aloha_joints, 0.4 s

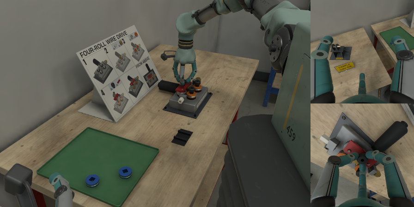R joints 4 102 -46 72 137 -66 88, 248 -728 98, 0 1 -100, -23 -97 -1, 22, tips 0 -19 146, 19 7 146, -15 10 146. L joints 57 58 -49 137 -148 69 -48, 503 145 305, 69 -54 -47, -42 -84 35, 142, tips 0 82 147, 71 -41 147, -71 -41 147. Torso joints 458. Base. Camera 319 345 624, 4 -86 -51, -100 -5 0
[0.988, 1.013, -0.858, 2.393, -2.581, 1.197, -0.829, 1.00, 0.000, 0.082, 0.147, 0.071, -0.041, 0.147, -0.071, -0.041, 0.147, 0.072, 1.778, -0.806, 1.255, 2.393, -1.145, 1.544, 0.16, 0.000, -0.019, 0.146, 0.019, 0.007, 0.146, -0.015, 0.010, 0.146, 0.458, 0.000, 0.000, 0.000]

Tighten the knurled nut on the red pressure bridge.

[0.988, 1.014, -0.857, 2.394, -2.580, 1.196, -0.829, 1.00, 0.000, 0.082, 0.147, 0.071, -0.041, 0.147, -0.071, -0.041, 0.147, 0.081, 1.791, -0.818, 1.259, 2.410, -1.142, 1.533, 0.23, 0.000, -0.025, 0.146, 0.023, 0.011, 0.145, -0.021, 0.013, 0.145, 0.458, 0.000, 0.000, 0.000]
